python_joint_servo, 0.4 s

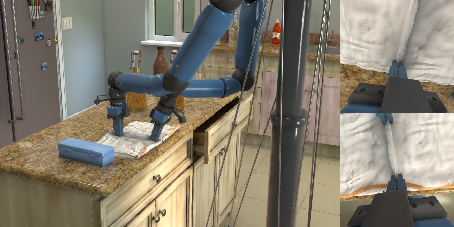R joints -45 -2 98 -15 -82 47, 399 30 932, 35 0 -94, -2 -100 0, 8. L joints -21 28 59 0 -87 -160, 561 25 928, 0 -1 -100, 2 100 0, 5. Torso joints 845. Base. Camera -286 1694 1579, 33 -90 -29, -94 -35 0
right.servo_j([-0.793, -0.030, 1.703, -0.253, -1.428, 0.821])
right.gripper.move(0.008)
left.servo_j([-0.375, 0.486, 1.030, 0.003, -1.510, -2.788])
left.gripper.move(0.005)
torso.move(0.845)
base.move(0.000, 0.000, 0.000)

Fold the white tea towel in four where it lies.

right.servo_j([-0.798, -0.051, 1.856, -0.314, -1.538, 0.682])
right.gripper.move(0.009)
left.servo_j([-0.368, 0.433, 1.267, -0.009, -1.644, -2.686])
left.gripper.move(0.007)
